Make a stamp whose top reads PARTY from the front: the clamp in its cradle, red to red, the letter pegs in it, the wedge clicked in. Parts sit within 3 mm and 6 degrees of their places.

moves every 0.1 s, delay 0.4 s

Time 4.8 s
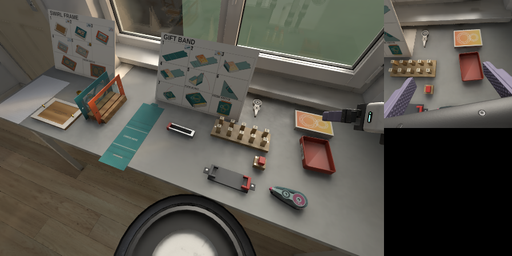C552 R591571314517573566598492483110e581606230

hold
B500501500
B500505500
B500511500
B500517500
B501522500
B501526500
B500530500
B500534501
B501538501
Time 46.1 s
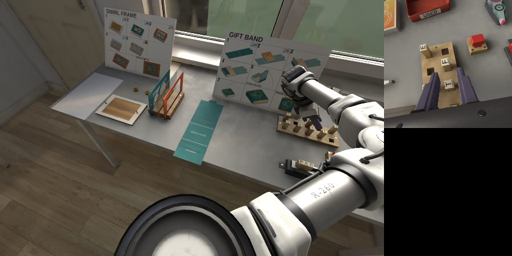C552 R623629357565572475464500407028e581562285

R502503500
R504507500
R505513500
R504517500
R503516500
R502512500
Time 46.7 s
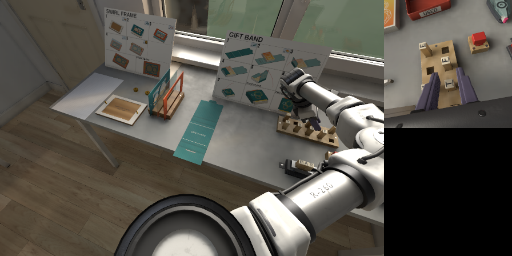C552 R624631357565572475464500407028e581563285

hold
hold
R500500500500500500472
hold
hold
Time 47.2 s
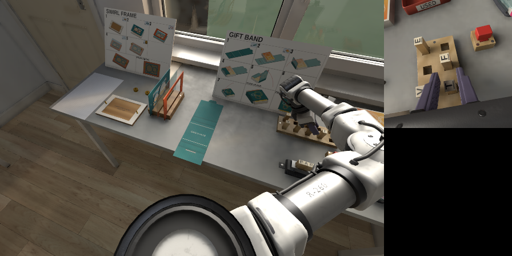C552 R626638357565572475464500407028e581568286

hold
hold
hold
hold
hold
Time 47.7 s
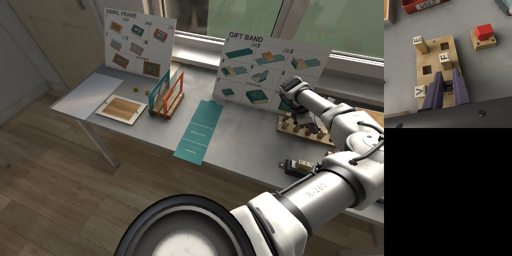C552 R626638357565572475464500407015e581568287

R500493500
R500485500
R499474498
R498469493
R496475481
R493485470
R491494458500501501500
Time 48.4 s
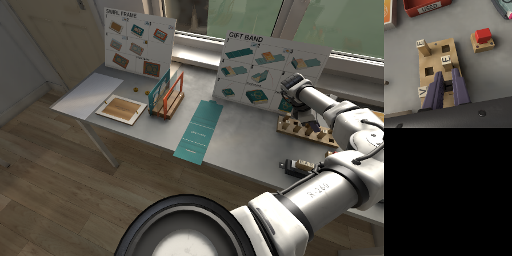C552 R626634357565572475464500407015e581566286

R488499452
R487502449
R486504449
R484507453
R482510459
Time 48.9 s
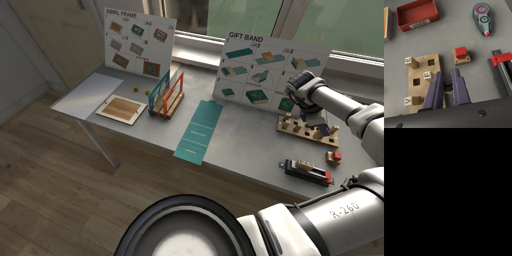C552 R622625342565572475464500407015e584557273

R486509470
R491506481
R495504491
hold
hold
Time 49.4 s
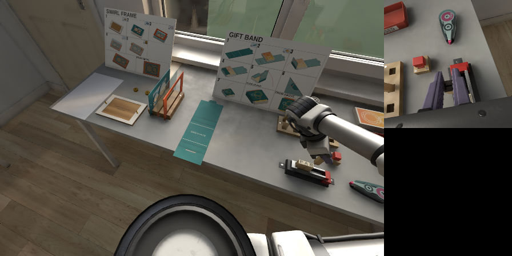C552 R614628317565572475464500407015e587552251

hold
R500502501
R499505501
R499508500
R499510500
R499512501
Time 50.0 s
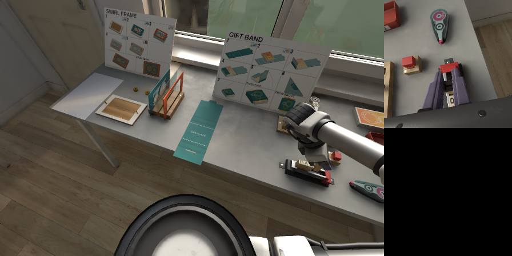C552 R612629314564572474463500407015e587552247

R499513501
R499512500
R499509500
R499505501
hold
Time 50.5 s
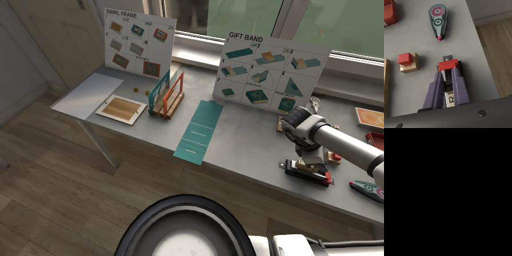C552 R612634314564572474463500407015e587554249

hold
R500501500500500500513
hold
hold
hold
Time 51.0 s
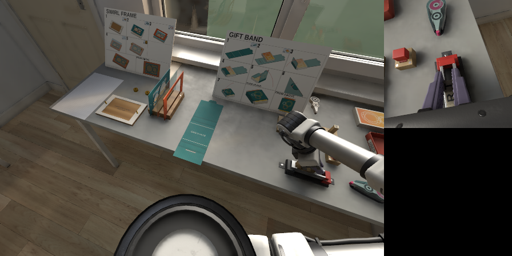C552 R611638315565572474463500407015e588557250

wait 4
R500493500
R500484500
R499475502
R499471507
R497478519
